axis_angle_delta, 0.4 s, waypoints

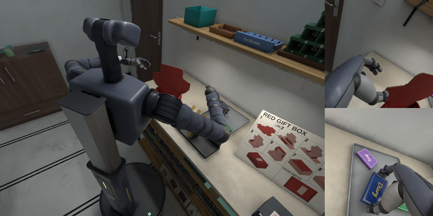R 567 -429 32, 0 0 -100, 49 -87 0, 79, tips 15 1 125, 24 94 125, 6 94 125, -9 40 61, -21 39 55. L 630 184 222, 8 -89 -44, -100 -8 0, 49, tips 15 -14 124, 24 -79 125, 6 -79 125, -10 -40 66, -22 -39 59. Base. Camera -355 -392 807, 68 30 -67, 42 -91 2

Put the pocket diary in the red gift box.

right position: 0.9 6.5 7.1; rotation: 0.01 -0.02 1.00 10.5; gripper: 6.4; thumb: 0.2 3.9 -0.4; index: -0.1 -2.2 0.0; middle: -0.1 -2.0 -0.2; ring: -0.1 0.1 -0.4; little: 0.0 0.1 -0.3
left position: -0.1 0.0 0.1; gripper: 4.9; thumb: 0.0 0.0 0.0; index: 0.0 0.0 0.0; ring: 0.0 0.0 0.0; little: 0.0 0.0 0.0
base: 0.0 0.0 0.0
